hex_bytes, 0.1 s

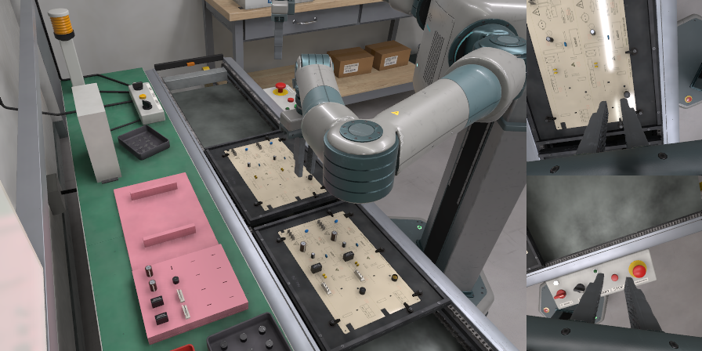R 53 511 1292, 0 100 0, 4 0 100, 36. L 109 624 823, 0 100 0, 91 0 42, 22. Base. Camera 662, 1 62 79, 100 -1 0

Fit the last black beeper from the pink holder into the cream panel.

800800800800800800B7F77C6F97EC800800800D3F800800800
